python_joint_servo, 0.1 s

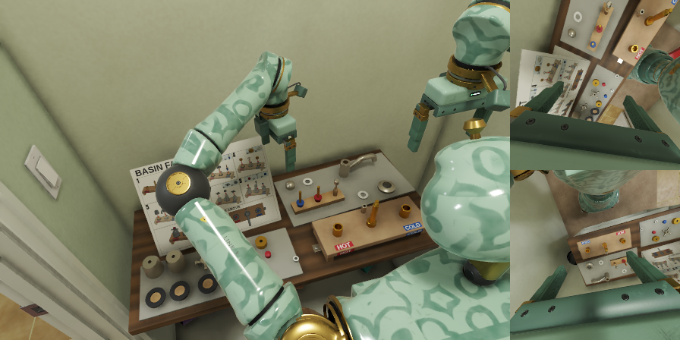R joints 148 29 -84 100 -94 139 -152, 332 -109 1278, 0 0 -100, 0 100 0, 110. L joints 128 32 -93 84 -115 132 -68, 513 173 1168, 0 -1 -100, -96 -27 0, 110. Torso joints 281. Base. Camera -51 293 1675, 71 -7 -70, -20 -97 -10
right.servo_j([2.585, 0.510, -1.474, 1.737, -1.645, 2.421, -2.655])
right.gripper.move(0.110)
left.servo_j([2.240, 0.557, -1.620, 1.458, -2.004, 2.299, -1.195])
left.gripper.move(0.110)
torso.move(0.281)
base.move(0.000, 0.000, 0.000)

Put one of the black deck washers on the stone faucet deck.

right.servo_j([2.584, 0.509, -1.475, 1.736, -1.646, 2.420, -2.656])
left.servo_j([2.239, 0.559, -1.619, 1.458, -2.004, 2.297, -1.194])
base.move(0.019, -0.028, 0.008)
